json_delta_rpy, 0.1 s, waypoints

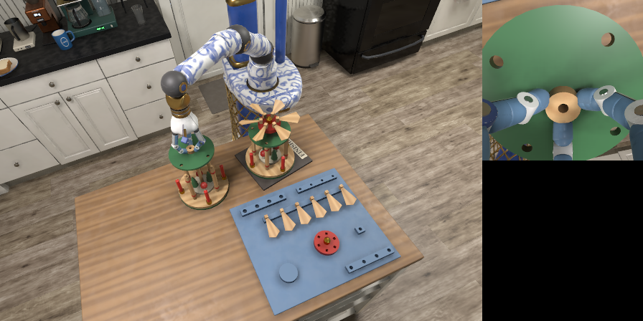R 474 -442 255, 7 -5 -100, -66 -75 0, 23, tips 0 -21 146, 19 11 146, -14 8 146. Base. Camera 1188 -456 1033, -59 15 -79, 35 93 -8

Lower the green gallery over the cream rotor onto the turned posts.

{"arm": {"position": {"x": 0.1, "y": 1.9, "z": -3.3}, "rotation": {"roll": -0.1, "pitch": 0.0, "yaw": 0.1}, "grip": 0.06, "thumb": {"thumb_x": 0.0, "thumb_y": 8.9, "thumb_z": -3.5}, "index": {"index_x": -14.0, "index_y": -7.5, "index_z": -7.0}, "middle": {"middle_x": 13.7, "middle_y": -4.4, "middle_z": -7.0}}, "base": {"forward": 0.2, "left": -0.3, "turn_left": 0.0}}
